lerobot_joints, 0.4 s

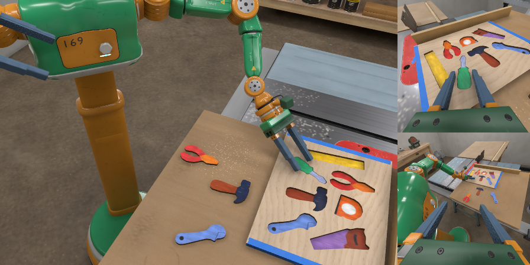R joints 71 59 -14 120 -50 90 8, 269 -85 381, 9 82 -56, 94 -26 -24, 80. L joints 66 80 -112 91 -16 -29 -56, 433 448 45, 76 30 -58, 37 -93 1, 41. Torso joints 868. Camera 921 -17 768, -66 25 -71, 34 94 0
{"right_j1.pos": 71.0, "right_j2.pos": 58.5, "right_j3.pos": -14.4, "right_j4.pos": 119.5, "right_j5.pos": -49.6, "right_j6.pos": 90.2, "right_j7.pos": 8.1, "right_grip.pos": 100, "left_j1.pos": 65.6, "left_j2.pos": 80.2, "left_j3.pos": -112.4, "left_j4.pos": 91.3, "left_j5.pos": -16.2, "left_j6.pos": -29.3, "left_j7.pos": -56.3, "left_grip.pos": 51, "t1.pos": 868.4}

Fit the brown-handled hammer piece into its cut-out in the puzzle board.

{"right_j1.pos": 71.0, "right_j2.pos": 58.6, "right_j3.pos": -14.4, "right_j4.pos": 119.5, "right_j5.pos": -49.6, "right_j6.pos": 90.3, "right_j7.pos": 8.0, "right_grip.pos": 100, "left_j1.pos": 70.2, "left_j2.pos": 78.9, "left_j3.pos": -111.7, "left_j4.pos": 105.0, "left_j5.pos": -2.3, "left_j6.pos": -47.4, "left_j7.pos": -66.9, "left_grip.pos": 51, "t1.pos": 868.4}
